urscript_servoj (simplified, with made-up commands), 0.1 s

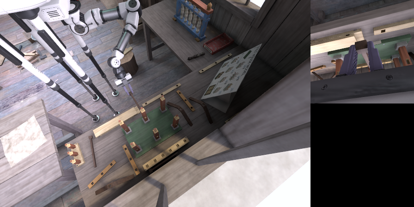R joints -6 96 110 134 -46 -58 -74, 458 -399 111, 19 -52 -83, 94 35 0, 21. Torso joints 671. Base. Camera 586 -932 956, 3 43 -90, 98 -19 -6
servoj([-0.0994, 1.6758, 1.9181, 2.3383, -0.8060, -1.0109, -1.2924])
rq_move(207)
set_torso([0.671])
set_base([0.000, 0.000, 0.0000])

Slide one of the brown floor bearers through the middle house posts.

servoj([-0.0667, 1.6808, 1.9085, 2.2910, -0.8347, -0.9981, -1.2772])
rq_move(209)
set_base([0.000, 0.000, -0.0001])
